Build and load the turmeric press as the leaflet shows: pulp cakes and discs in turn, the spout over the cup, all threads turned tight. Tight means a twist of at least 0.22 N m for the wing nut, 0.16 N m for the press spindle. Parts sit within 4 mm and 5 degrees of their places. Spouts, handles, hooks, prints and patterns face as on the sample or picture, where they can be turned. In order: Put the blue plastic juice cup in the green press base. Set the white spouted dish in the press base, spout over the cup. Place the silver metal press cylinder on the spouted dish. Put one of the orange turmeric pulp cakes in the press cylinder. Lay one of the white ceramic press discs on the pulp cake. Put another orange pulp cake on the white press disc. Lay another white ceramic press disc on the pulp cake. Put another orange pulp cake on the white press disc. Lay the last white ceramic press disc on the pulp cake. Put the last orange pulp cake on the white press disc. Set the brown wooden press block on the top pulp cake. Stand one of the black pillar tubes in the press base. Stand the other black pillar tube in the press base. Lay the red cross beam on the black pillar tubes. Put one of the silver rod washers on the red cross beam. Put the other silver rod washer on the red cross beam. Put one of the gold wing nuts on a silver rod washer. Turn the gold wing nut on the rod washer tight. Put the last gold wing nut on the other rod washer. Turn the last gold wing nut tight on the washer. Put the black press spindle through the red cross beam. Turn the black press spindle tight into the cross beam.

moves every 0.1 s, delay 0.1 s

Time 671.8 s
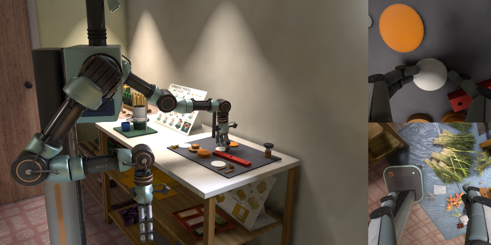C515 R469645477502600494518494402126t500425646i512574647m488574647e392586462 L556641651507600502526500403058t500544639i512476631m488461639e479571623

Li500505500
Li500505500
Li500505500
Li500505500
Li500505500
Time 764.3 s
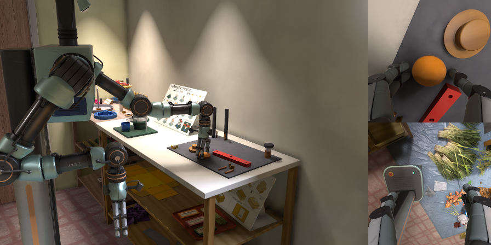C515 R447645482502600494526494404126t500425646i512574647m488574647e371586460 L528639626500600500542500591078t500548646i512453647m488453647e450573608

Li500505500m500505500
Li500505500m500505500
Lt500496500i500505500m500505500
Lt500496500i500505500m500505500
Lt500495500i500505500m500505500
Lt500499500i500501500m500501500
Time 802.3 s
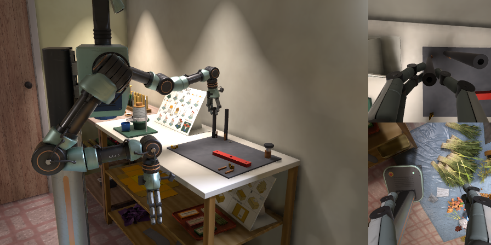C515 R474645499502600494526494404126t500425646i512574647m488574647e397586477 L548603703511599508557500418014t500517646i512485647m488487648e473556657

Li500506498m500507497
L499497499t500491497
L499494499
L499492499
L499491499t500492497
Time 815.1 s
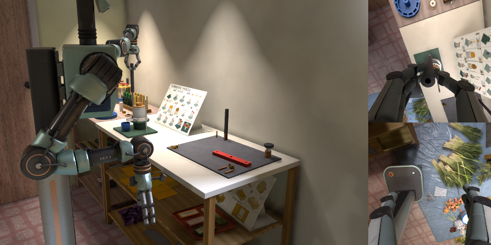C515 R466645498502600494535494406126t500425646i512574647m488574647e392585469 L419545764495599509597503526010t500514645i512487646m488488646e411512684

L498499499
L497498499
L496499498e501513504
L498499496e501521505
L500499496e501517503
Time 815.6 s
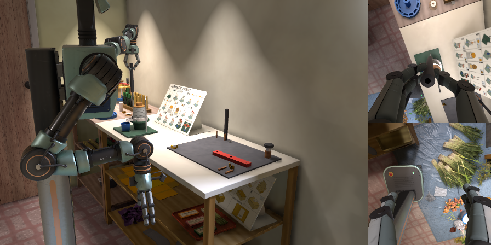C515 R466645498502600494535494406126t500425646i512574647m488574647e392586469 L418545764495599509597503526010t500514645i512487646m488488646e410511684

L502499496
L502498497
L501498498
L499499499500500500500
L498501499
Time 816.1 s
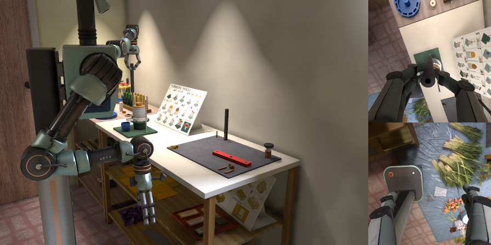C515 R466645498502600494535494406126t500425646i512574647m488574647e392586469 L419545764494599509597503526010t500514645i512487646m488488646e411512684

hold
hold
hold
L498503498
L498510498
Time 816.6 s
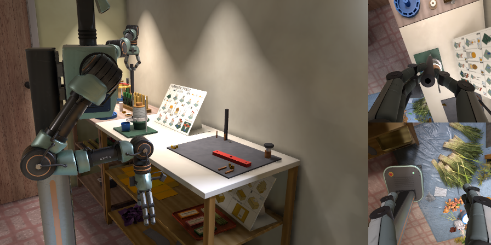C515 R466645498502600494535494406126t500425646i512574647m488574647e392586469 L419547764494599509597503526010t500514645i512487646m488488646e410513684

L499520498
L499529499
L499533499
L499534498
L499533497
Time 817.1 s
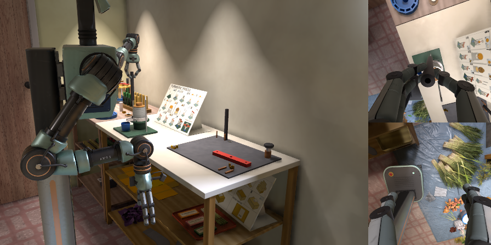C515 R466645498502600494535494406126t500425646i512574647m488574647e392586469 L418560764494599509597503526010t500514645i512487646m488488646e406526685

L499533498
L499533498
L499534498
L499535498
L499534499
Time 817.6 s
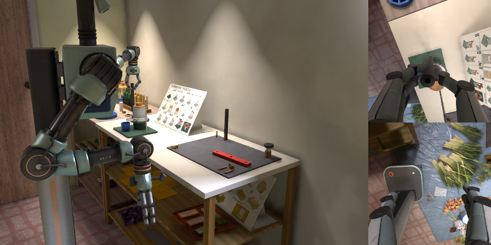C515 R466645498502600494535494406126t500425646i512574647m488574647e392586469 L418581764494599509597503526010t500514645i512487646m488488646e397538685

L499534499
L500533498
L500530498
L499525498
L499518498
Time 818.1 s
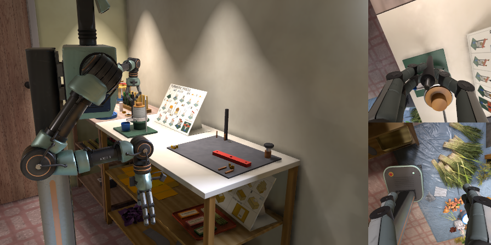C515 R466645498502600494535494406126t500425646i512574647m488574647e392586469 L418597764494599509597503526010t500514645i512487646m488488646e396543684

L499510498
L499503499
hold
hold
hold
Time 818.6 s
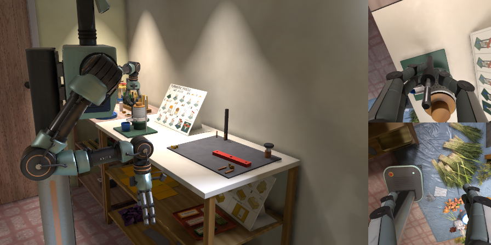C515 R466645498502600494535494406126t500425646i512574647m488574647e392586469 L418602764494599509597503526010t500514645i512487646m488488646e397545683

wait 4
Lt500489496i500509497m500511496
Lt500500499i500501500m500501500
Lt500501500i500499500m500499500
L500499499t500502500i500497500m500497500
Lt500503500i500496500m500496500
Lt500505500i500494500m500492500
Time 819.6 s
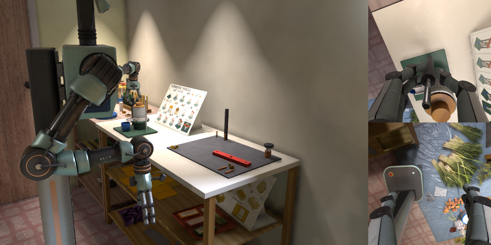C515 R466645498502600494535494406126t500425646i512574647m488574647e392586469 L418602764494599509597503526016t500518645i512484646m488485647e398545683

Li500494500
Li500497500
Lm500499500
hold
L499497498
L499494499
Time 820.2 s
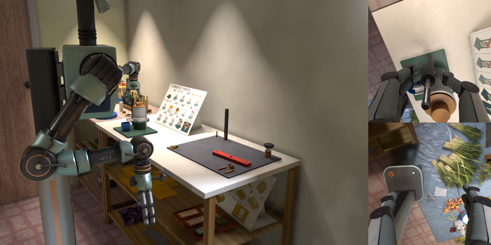C515 R466645498502600494535494406126t500425646i512574647m488574647e392586469 L418602764494599509597503526026t500522645i512479646m488479647e397545683

L499488499
L500483498
L499482498
L499486498
L500492499
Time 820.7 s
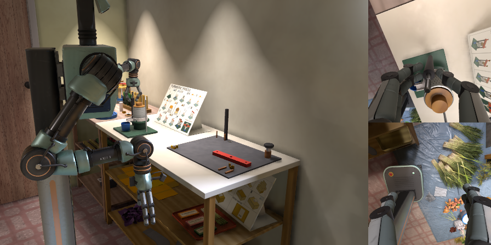C515 R466645498502600494535494406126t500425646i512574647m488574647e392586469 L418596764494599509597503526026t500522645i512479646m488480647e396543684

L500496499
hold
hold
L499494498500501500500t500504500i500496500m500495500
L499488498500503500500
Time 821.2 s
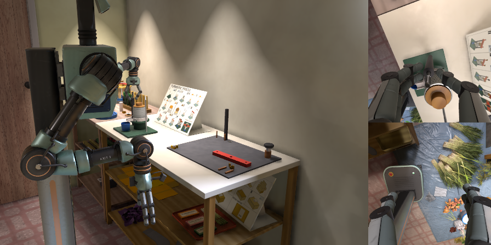C515 R466645498502600494535494406126t500425646i512574647m488574647e392586469 L418594764494599509597503525027t500522645i512479646m488479647e397543684

L499478499500506500500
L500470498501509500500
L501460498501513499500t500501500
L504457496500516499500
L519470490500516499500
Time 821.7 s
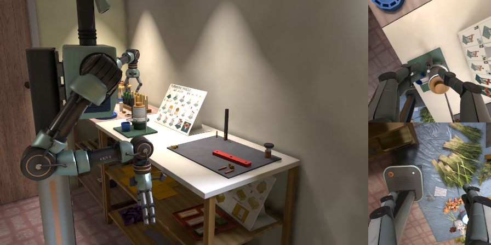C515 R466645498502600494535494406126t500425646i512574647m488574647e392586469 L419580764497599510600502509034t500526645i512475646m488475647e395539684

L536490484500516500500
L546502480500516500500
L548506480500516499500
L548508480500517499500
L547508480500517499500
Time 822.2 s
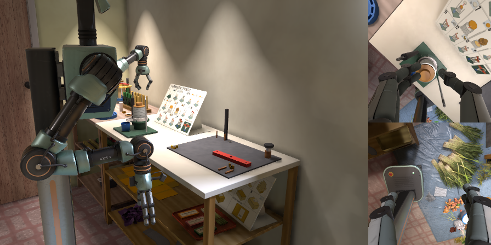C515 R466645498502600494535494406126t500425646i512574647m488574647e392586469 L442577755501599511597502476034t500526645i512475646m488475647e403544683

L546507480501516499500
L547508479501517499500
L546508480500517499500
L547508480500516499500
L546507480500516499500
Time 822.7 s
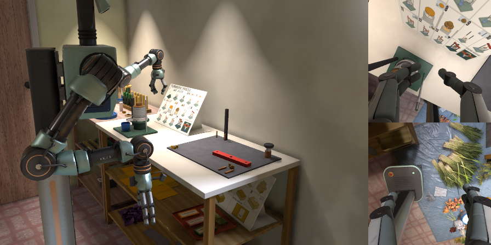C515 R466645498502600494535494406126t500425646i512574647m488574647e392586469 L468582745506599511585501447034t500526645i512475646m488475647e418550679

L544507481500516499500
L537506484501513499500
L529504487501510499500
L520502490500508499500
L511501494500505500500
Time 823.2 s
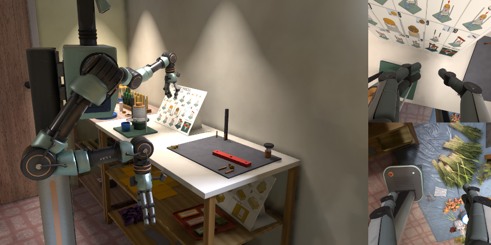C515 R466645498502600494535494406126t500425646i512574647m488574647e392586469 L486586737509599509572500430034t500526645i512475646m488475647e430551674

L505500497
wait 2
L499498498
B500500499
B501501491
B504502476
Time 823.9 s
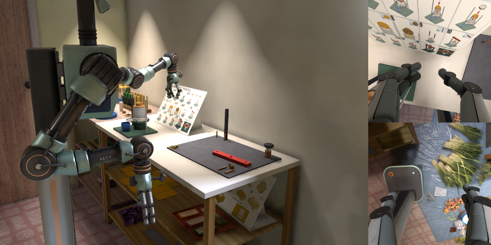C515 R466645498502600494534494406126t500425646i512574647m488574647e392586469 L488586736509599509569500428034t500526645i512475646m488475647e434550673

B507503458
B509503444
B511504436
B511504434
B511504436
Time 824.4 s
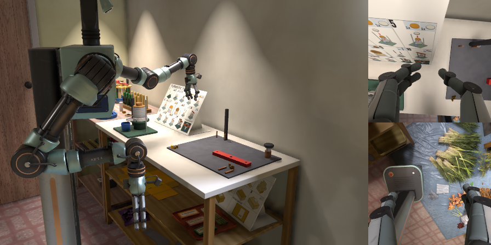C515 R461645489501600494516494402126t500425646i512574647m488574647e381586476 L526586720511599507555500416034t500526645i512475646m488475647e463550667

B509504442
B507503455
B505502471
B502501487
hold
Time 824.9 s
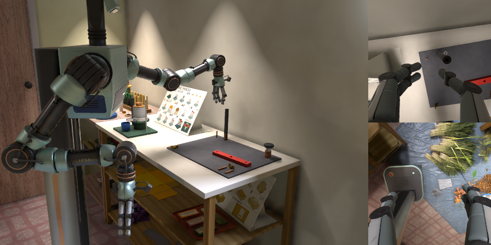C515 R454645483500600494500494400126t500425646i512574647m488574647e374586482 L557586699511599505540500408034t500526645i512475646m488475647e483550659

hold
hold
hold
hold
hold
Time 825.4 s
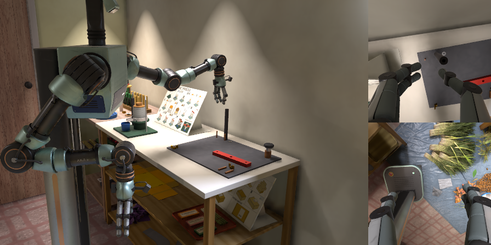C515 R453645483500600494500494400126t500425646i512574647m488574647e374586482 L557586699512599505540500408034t500526645i512475646m488475647e483550659

hold
hold
L501499496500502500500
L506500493500504500500
L512501488500507499500
L515502485500509499500
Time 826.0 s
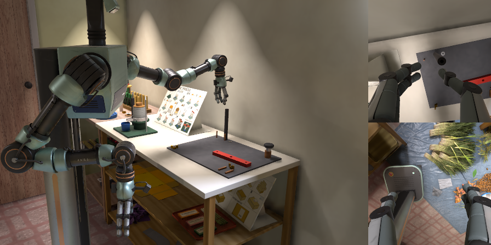C515 R453645483500600494500494400126t500425646i512574647m488574647e374586482 L559587697512599505536500407034t500526645i512475646m488475647e485549657

L512501488501508499500
L508500492501505499500
L503499496
L500499497500501500500
hold
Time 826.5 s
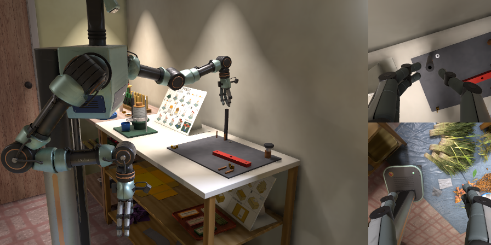C515 R454645483500600494500494400126t500425646i512574647m488574647e374586482 L564588693513599504527500404034t500526645i512475646m488475647e488548654

hold
hold
L499502499
L499507499
L499513499
L499517499
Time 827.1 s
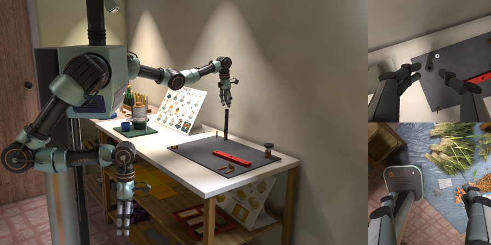C515 R454645483500600494500494400126t500425646i512574647m488574647e374586482 L564590693513599504526500404034t500526645i512475646m488475647e487549654

L500517499499501499500
L499516499
L499515500500500500500
L498515499
L499512499
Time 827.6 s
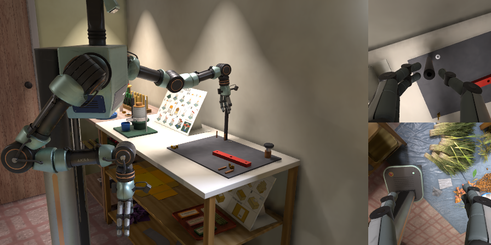C515 R454645483500600494500494400126t500425646i512574647m488574647e374586482 L564600693513599503526499403034t500526645i512475646m488475647e487552653

L499509499
L499504499
hold
hold
Lt500496500i500504500m500505500
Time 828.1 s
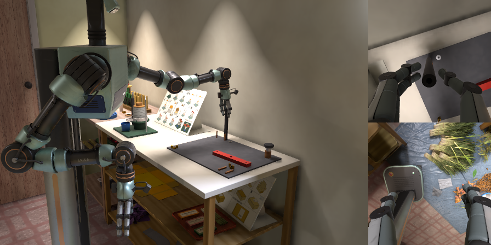C515 R454645483500600494500494400126t500425646i512574647m488574647e374586482 L564603693513599503526499403034t500526645i512475646m488475647e487552653

Lt500495500i500505500m500506500
Lt500495500m500506500
Lt500495500i500505500m500506500
Lt500495500i500505500m500506500
Lt500495500i500505500m500506500
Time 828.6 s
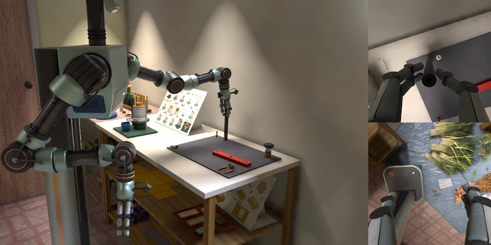C515 R454645483500600494500494400126t500425646i512574647m488574647e374586482 L564603693513599503526499403021t500520645i512481646m488482647e487552653

Lt500495500i500505500m500506499
Lt500498500i500505500m500506499
Lt500501500i500505500m500501500
Lt500496498i500501499m500502499
Lt500492497i500502498m500504498
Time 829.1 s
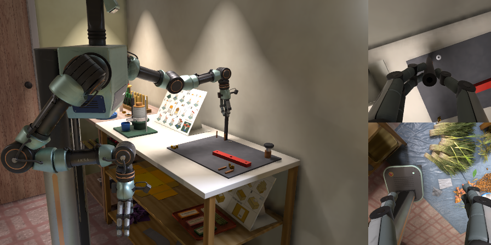C515 R454645483500600494500494400126t500425646i512574647m488574647e374586482 L564603693513599503526500403014t500518646i512487647m488487647e487552653

Lt500491497i500502498m500505498
L499498499t500494498
L499495499i500504499
L499492499
L499491499
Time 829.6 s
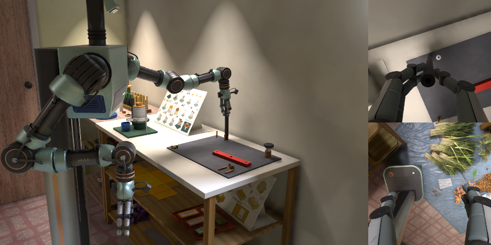C515 R454645483500600494500494400126t500425646i512574647m488574647e374586482 L564603693513599503526499403012t500515645i512485646m488487647e487552653

L498492499
L498494499
Lt500494498i500505498
hold
Lm500506498
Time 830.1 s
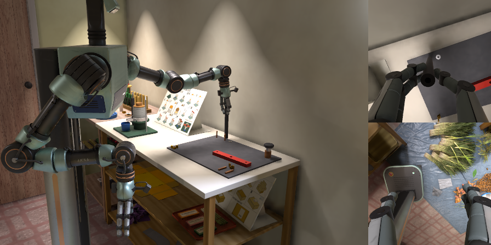C515 R454645483500600494500494400126t500425646i512574647m488574647e374586482 L564600693513599503526500403012t500515645i512486646m488487647e487552654

L499497499t500492497i500506498m500507497
L499493499t500485494i500511496m500513495
L499488499t500478489i500517493m500518492
L499482499t500478489
L499478498t500478488i500518492m500519491
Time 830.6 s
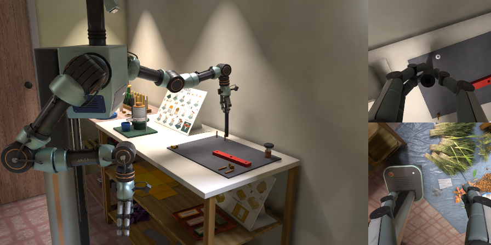C515 R454645483500600494500494400126t500425646i512574647m488574647e374586482 L564597693513599503526499403010t500514645i512487646m488488646e487551654

L500475496500501500500t500478489m500519492
L502472491500502500500
L506468480500503500500
L510467468500505500500
L514467462500506500500
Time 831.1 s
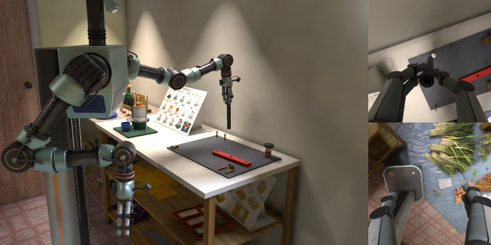C515 R454645483500600494500494400126t500425646i512574647m488574647e374586482 L567582685514599502521499402010t500513644i512487646m488488646e490547651

L515466459500506501500
L514466460500505501500
L514467460500505500500
L514467460500506500500
L513468461500506501500
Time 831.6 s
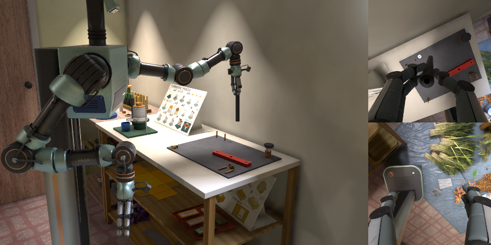C515 R454645483500600494500494400126t500425646i512574647m488574647e374586482 L576565664513599501511500401010t500513645i512487646m488488646e499539639

L512471465500505501500
L510476471500504500500
L506484481
L503489488500502500500
L500494495
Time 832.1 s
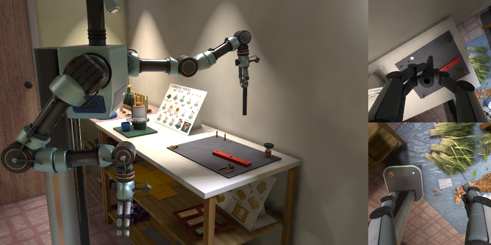C515 R454645483500600494500494400126t500425646i512574647m488574647e374586482 L580554651512599501505500400010t500513644i512487646m488488647e503530632

hold
hold
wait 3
L499500500
hold
hold
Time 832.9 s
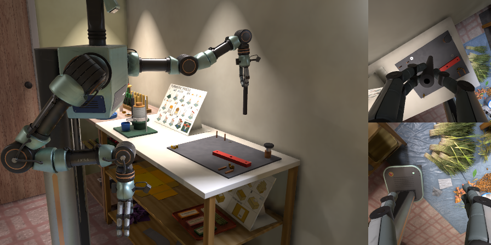C515 R454645483500600494500494400126t500425646i512574647m488574647e374586482 L581554650512599500504500400010t500513644i512487646m488488647e504528631

hold
L498498499 B500500502
B499500509
B498500519
B497499529
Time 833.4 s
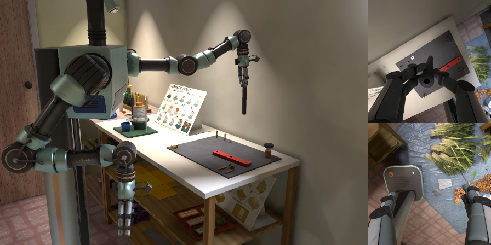C515 R455645484500600494502494400126t500425646i512574647m488574647e375586481 L578554655512599501507500400010t500513644i512487646m488488647e501528633

B496499539
B495499548
B494499556
B494499562
B494499568
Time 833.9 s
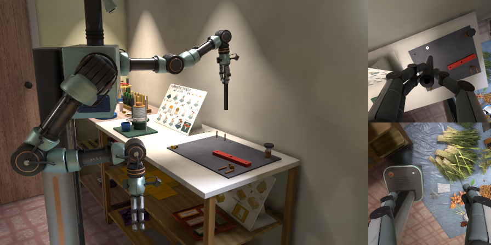C515 R463645493501600494521494402126t500425646i512574647m488574647e386586475 L552554684512599503525500403010t500513644i512487646m488488647e481528648

B493499574
B492499578
B492499579
B492498580
B492498581
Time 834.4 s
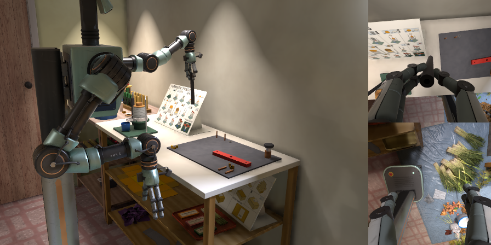C515 R473645510503600495548494412126t500425646i512574647m488574647e404586471 L504554719511599506551500414010t500513644i512487646m488488647e445528664

B492498582
B492499577
B493499572
B493499568
Lt500479490m500520491 B494498563
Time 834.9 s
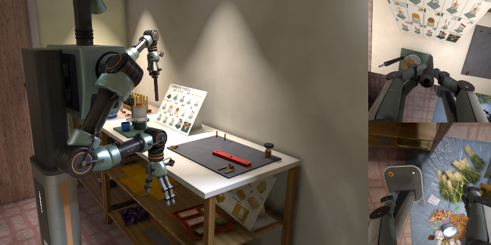C515 R477645529504600496570494429126t500425646i512574647m488574647e422586472 L448554738508599509573500432010t500513644i512487646m488488647e408528669

B495499555
B496499547
B496500538
B497500528
B498500517
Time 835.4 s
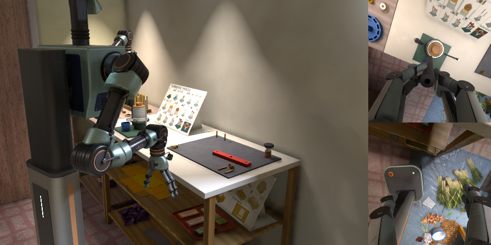C515 R477645539505600496580494441126t500425646i512574647m488574647e431586474 L416554741507599510583500444010t500514645i512487646m488488646e388528667

B499500508
hold
hold
hold
hold
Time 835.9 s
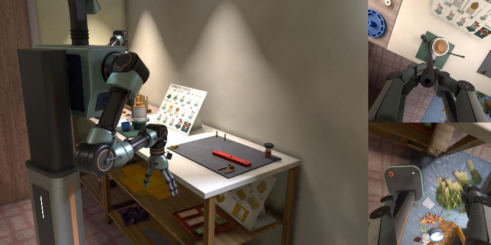C515 R477645541505600497582494443126t500425646i512574647m488574647e432586475 L412554741507599510584500446010t500514645i512487646m488488646e384528666

hold
L503498500502500499500
L508496502503501499500
L516494504506502498500
L523492507509503496500
L533490507511505495500
